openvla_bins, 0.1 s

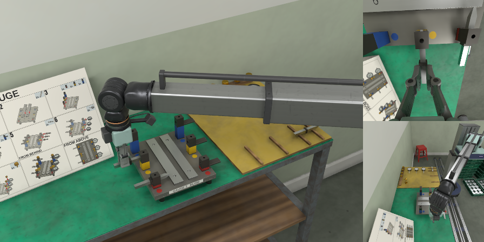R -168 114 1231, 3 80 60, 43 53 -73, 9. Base. Camera 926, -3 -80 -60

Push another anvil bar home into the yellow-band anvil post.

133 126 130 128 128 128 1 128 128 128
